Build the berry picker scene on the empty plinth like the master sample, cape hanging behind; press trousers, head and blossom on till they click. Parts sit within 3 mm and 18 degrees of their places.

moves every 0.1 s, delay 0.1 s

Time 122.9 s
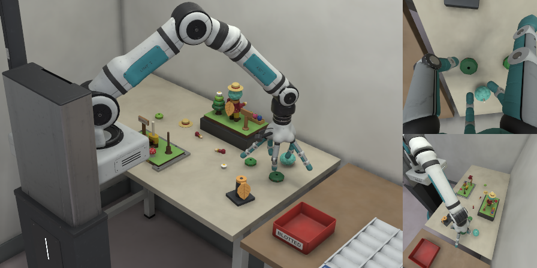C531 R567775671499600500529500596079t500452647i611464631m528538647r472538647l387463629e493644647

R499522500
R498510500
R499502500
hold
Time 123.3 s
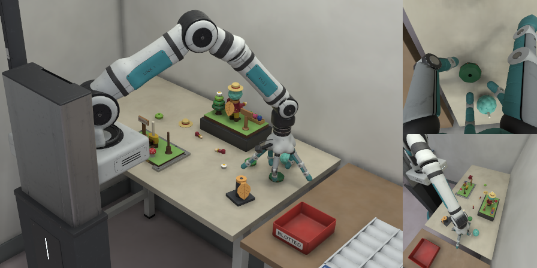C531 R567783671499600500530500596079t500452647i611464631m528538647r472538647l387463629e497651648

hold
hold
hold
R498499500
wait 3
R499506499500501499500t500504500m498497500r502497500
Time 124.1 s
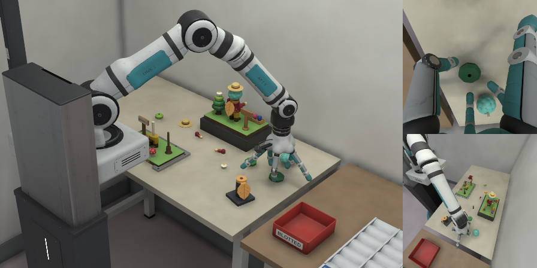C531 R567783671499600500530500596079t500452647i611464631m528538647r472538647l387463629e497651648

R499512499500503499500t500507500m496494500r504494500
R498513500t500510500m494491500r506492500
R499509500t500511500m493491500r507491500
R499504499t500511500m493490500r507490500
